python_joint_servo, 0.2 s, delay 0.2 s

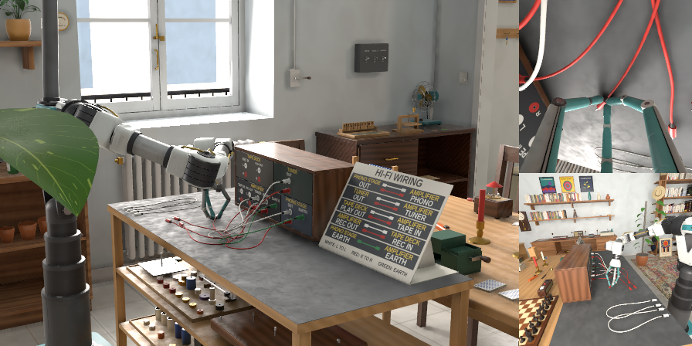R joints 61 53 -68 108 -113 72 91, 540 -129 11, 28 23 -93, -76 64 -7, 5, tips 0 -11 198, 5 6 197, -5 7 198. Torso joints 339. Base. Camera -820 -2287 700, 57 79 -20, 81 -59 0
arm.servo_j([1.072, 0.922, -1.182, 1.882, -1.975, 1.249, 1.586])
arm.gripper.move(0.005)
arm.move_thumb(0.000, -0.011, 0.198)
arm.move_index(0.005, 0.006, 0.197)
arm.move_middle(-0.005, 0.007, 0.198)
torso.move(0.339)
base.move(0.000, 0.000, 0.000)

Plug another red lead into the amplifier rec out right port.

arm.servo_j([1.103, 0.914, -1.162, 1.905, -1.974, 1.305, 1.670])
arm.gripper.move(0.042)
arm.move_thumb(0.000, 0.019, 0.184)
arm.move_index(-0.025, -0.017, 0.177)
arm.move_middle(0.025, -0.018, 0.178)
